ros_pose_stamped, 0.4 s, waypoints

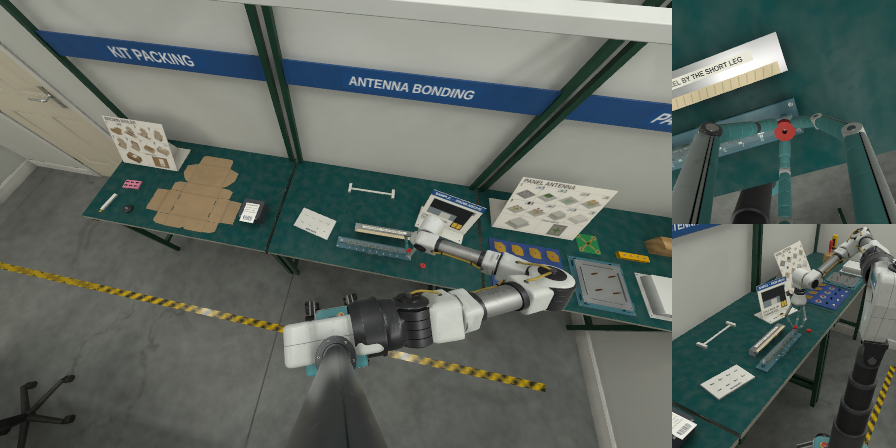R 325 -439 62, 0 0 -100, -93 -37 0, 20, tips 0 -16 199, 16 7 199, -14 10 199. Base. Camera 37 -21 1159, 41 -6 -91, -16 -99 -1
pose: {position: {x: 0.3254, y: -0.4388, z: 0.0618}, orientation: {x: -0.829, y: 0.560, z: 0.000, w: 0.001}}
gripper: {position: 0.0204}
thumb: {thumb_x: 0.0000, thumb_y: -0.0157, thumb_z: 0.1986}
index: {index_x: 0.0156, index_y: 0.0071, index_z: 0.1989}
middle: {middle_x: -0.0140, middle_y: 0.0096, middle_z: 0.1988}
base: {forward: 0.0000, left: 0.0000, turn_left: 0.000}

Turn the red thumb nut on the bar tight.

pose: {position: {x: 0.3247, y: -0.4388, z: 0.0625}, orientation: {x: -0.461, y: 0.888, z: -0.001, w: 0.001}}
gripper: {position: 0.0175}
thumb: {thumb_x: 0.0000, thumb_y: 0.0083, thumb_z: 0.1891}
index: {index_x: -0.0173, index_y: -0.0077, index_z: 0.1839}
middle: {middle_x: 0.0149, middle_y: -0.0095, middle_z: 0.1843}
base: {forward: 0.0001, left: 0.0000, turn_left: 0.000}
